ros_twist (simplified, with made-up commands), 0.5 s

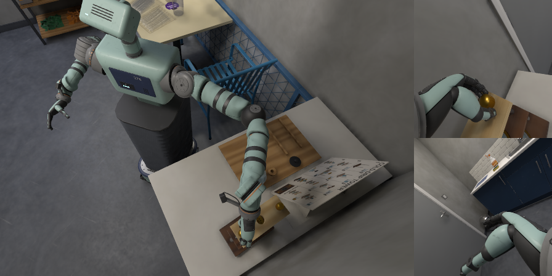R 296 -334 197, 67 73 -10, 69 -67 -27, 81, tips 13 -10 103, 18 89 104, 3 90 105. L 509 602 300, -1 0 -100, -91 -41 1, 29, tips 13 -18 105, 20 -60 105, 5 -60 105. Base. Camera 628 492 1115, -46 -13 -88, -31 95 3

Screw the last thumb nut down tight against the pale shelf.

right_twist: {linear: {x: 0.001, y: -0.001, z: -0.001}, angular: {x: 0.00, y: 0.00, z: 0.00}}
right_gripper: {position: 0.081}
right_thumb: {thumb_x: 0.000, thumb_y: 0.000, thumb_z: 0.000}
right_index: {index_x: 0.000, index_y: 0.000, index_z: 0.000}
right_middle: {middle_x: 0.000, middle_y: 0.000, middle_z: 0.000}
left_twist: {linear: {x: 0.001, y: 0.000, z: 0.000}, angular: {x: 0.01, y: -0.01, z: 1.71}}
left_gripper: {position: 0.030}
left_thumb: {thumb_x: 0.000, thumb_y: 0.000, thumb_z: 0.000}
left_index: {index_x: 0.000, index_y: 0.000, index_z: 0.000}
left_middle: {middle_x: 0.000, middle_y: 0.000, middle_z: 0.000}
cmd_vel: {linear: {x: 0.000, y: 0.000}, angular: {z: 0.000}}
